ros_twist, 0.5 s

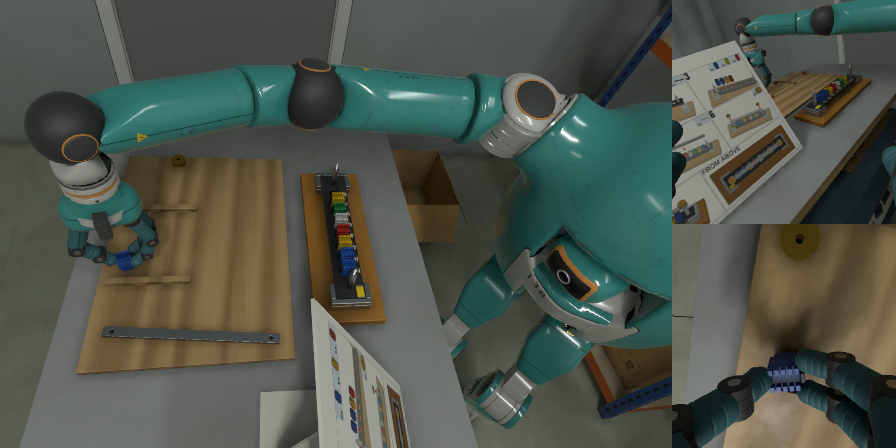R 628 -504 894, 0 -2 -100, -93 38 -1, 15, tips 0 -16 144, 12 16 146, -12 16 146. L 419 159 1069, 15 -97 -20, -96 -9 -28, 126, tips 0 75 145, 12 -74 147, -12 -74 147. Base. Camera 709 -100 1439, -52 -35 -78, -69 70 15

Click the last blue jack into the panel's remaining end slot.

right_twist: {linear: {x: -0.037, y: 0.013, z: 0.117}, angular: {x: 0.00, y: 0.01, z: 0.31}}
right_gripper: {position: 0.000}
right_thumb: {thumb_x: 0.000, thumb_y: 0.000, thumb_z: 0.000}
right_index: {index_x: 0.000, index_y: -0.002, index_z: 0.001}
right_middle: {middle_x: 0.000, middle_y: 0.000, middle_z: 0.000}
left_twist: {linear: {x: 0.000, y: 0.000, z: 0.000}, angular: {x: 0.00, y: 0.00, z: 0.00}}
left_gripper: {position: 0.126}
left_thumb: {thumb_x: 0.000, thumb_y: 0.000, thumb_z: 0.000}
left_index: {index_x: 0.000, index_y: 0.000, index_z: 0.000}
left_middle: {middle_x: 0.000, middle_y: 0.000, middle_z: 0.000}
cmd_vel: {linear: {x: 0.000, y: 0.000}, angular: {z: 0.000}}
